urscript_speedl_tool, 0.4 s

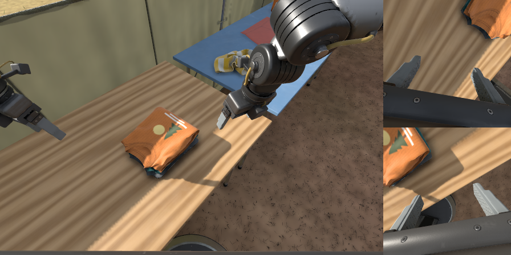R 125 390 337, -13 97 21, 89 2 46, 90. L -380 380 286, 22 98 3, 90 -19 -39, 90. Base. Head 0 52. Camera 1401, 0 79 61, 100 0 0

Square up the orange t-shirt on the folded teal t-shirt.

halt
